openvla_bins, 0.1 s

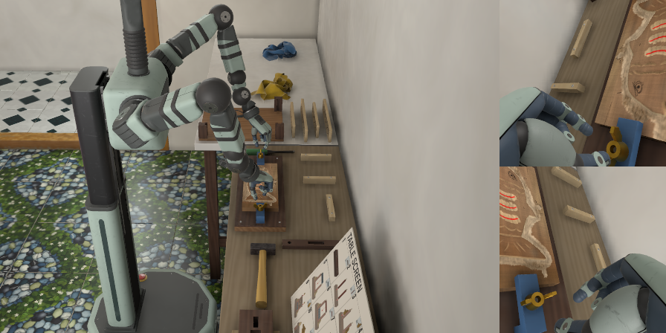R 34 92 1856, 0 83 56, 80 -33 50, 12, tips 13 22 105, 13 56 105, 5 36 62, -8 34 56. L 43 -79 2167, 0 84 54, -82 -30 48, 11, tips 13 -22 104, 13 -57 105, 5 -36 62, -8 -34 55. Base. Camera 1217, 0 -84 -54

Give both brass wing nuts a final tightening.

128 126 132 127 112 118 38 128 128 128 128 128 128 128 128 128 128 128 128 128 128 128 128 128 128 36 128 128 128 128 128 128 128 128 128 128 128 128 128 128 128
